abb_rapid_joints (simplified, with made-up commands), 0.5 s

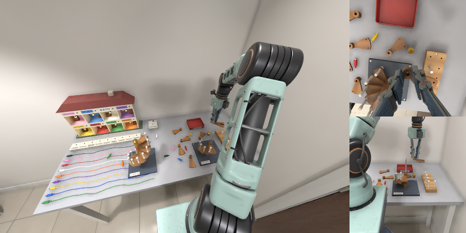R joints 37 35 11 89 -8 57 -47, 503 -259 188, -1 1 -100, 40 -92 -1, 20. Torso joints 385. Base. Camera 2 118 728, 73 -15 -67, -21 -98 0
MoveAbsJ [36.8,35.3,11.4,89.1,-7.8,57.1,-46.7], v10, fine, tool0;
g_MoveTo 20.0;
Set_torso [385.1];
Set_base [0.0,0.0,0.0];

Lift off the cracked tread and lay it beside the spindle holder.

MoveAbsJ [37.6,49.8,14.6,78.0,-13.5,54.2,-64.6], v200, fine, tool0;
g_MoveTo 0.0;
Set_base [-0.2,0.0,0.0];
